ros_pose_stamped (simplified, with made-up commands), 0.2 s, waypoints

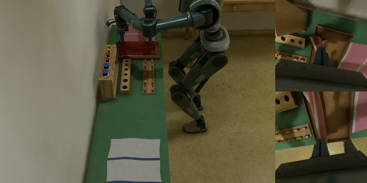R 349 78 123, -1 8 -100, 1 -100 -8, 2. L 532 74 123, 1 9 -100, 0 -100 -9, 2. Base. Camera 339 1666 1195, 5 -72 -69, -100 -3 -4
right_pose: {position: {x: 0.3487, y: 0.0781, z: 0.1231}, orientation: {x: -0.999, y: -0.007, z: 0.006, w: 0.041}}
right_gripper: {position: 0.0022}
left_pose: {position: {x: 0.5318, y: 0.0744, z: 0.1229}, orientation: {x: -0.999, y: 0.002, z: -0.006, w: 0.045}}
left_gripper: {position: 0.0023}
base: {forward: 0.0000, left: 0.0000, turn_left: 0.000}

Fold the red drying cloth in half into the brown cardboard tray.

right_pose: {position: {x: 0.3486, y: 0.0659, z: 0.1120}, orientation: {x: -0.998, y: -0.007, z: 0.004, w: 0.058}}
right_gripper: {position: 0.0041}
left_pose: {position: {x: 0.5316, y: 0.0619, z: 0.1118}, orientation: {x: -0.998, y: 0.002, z: -0.007, w: 0.062}}
left_gripper: {position: 0.0047}
base: {forward: 0.0000, left: 0.0002, turn_left: 0.000}
